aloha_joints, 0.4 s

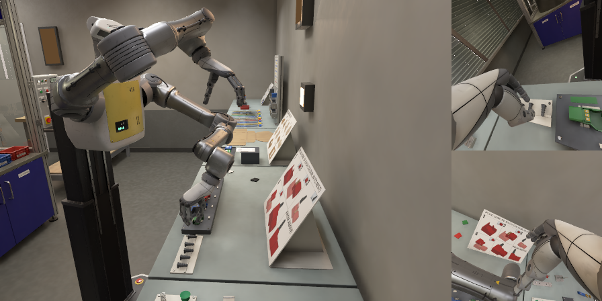R joints 101 47 -59 107 -104 99 -101, 541 -25 1334, 0 0 -100, 100 0 0, 104, tips 9 -10 133, 25 112 135, 7 113 135, -11 113 131. L joints 63 16 -73 94 92 -65 -50, 459 -146 935, -2 1 -100, 65 76 -1, 9, tips 16 -32 133, 17 -68 135, 7 -47 80, -11 -43 71. Torso joints 851. Base. Camera 878 -979 1475, -31 90 -30, 95 32 -3
[1.102, 0.282, -1.267, 1.635, 1.613, -1.136, -0.871, 0.09, 0.016, -0.032, 0.133, 0.017, -0.068, 0.135, 0.007, -0.047, 0.080, -0.011, -0.043, 0.071, 1.756, 0.822, -1.029, 1.866, -1.818, 1.724, -1.769, 1.00, 0.009, -0.010, 0.133, 0.025, 0.112, 0.135, 0.007, 0.113, 0.135, -0.011, 0.113, 0.131, 0.851, 0.000, 0.000, 0.000]

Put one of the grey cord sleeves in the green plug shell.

[1.041, 0.120, -1.303, 1.557, 1.023, -0.900, -0.020, 0.09, 0.015, -0.031, 0.134, 0.016, -0.067, 0.135, 0.007, -0.047, 0.081, -0.011, -0.044, 0.071, 1.755, 0.823, -1.029, 1.867, -1.818, 1.723, -1.769, 1.00, 0.009, -0.010, 0.133, 0.025, 0.112, 0.135, 0.007, 0.113, 0.135, -0.011, 0.113, 0.131, 0.851, 0.000, 0.000, 0.000]
